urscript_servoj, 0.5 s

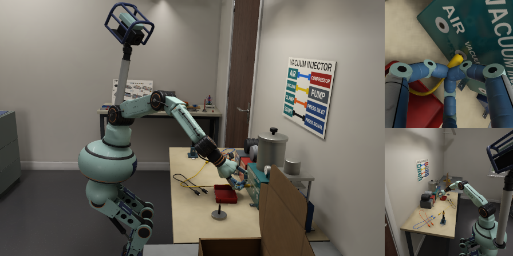R joints 51 56 59 65 42 -30, 561 -522 850, 70 -4 -71, 31 -88 36, 0, tips 0 -9 133, 4 3 130, -8 7 134. Torso joints 196. Base. Camera 207 -1767 1439, 9 96 -25, 100 -8 4
servoj([0.8842, 0.9800, 1.0296, 1.1357, 0.7323, -0.5227])
rq_move(255)
set_thumb([0.000, -0.009, 0.133])
set_index([0.004, 0.003, 0.130])
set_middle([-0.008, 0.007, 0.134])
set_torso([0.196])
set_base([0.000, 0.000, 0.0000])

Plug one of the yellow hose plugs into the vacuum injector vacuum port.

servoj([0.8690, 1.0024, 0.9768, 1.1093, 0.7314, -0.4764])
rq_move(212)
set_thumb([0.000, 0.015, 0.111])
set_index([-0.020, -0.011, 0.102])
set_middle([0.020, -0.012, 0.098])
set_base([0.000, 0.000, 0.0006])
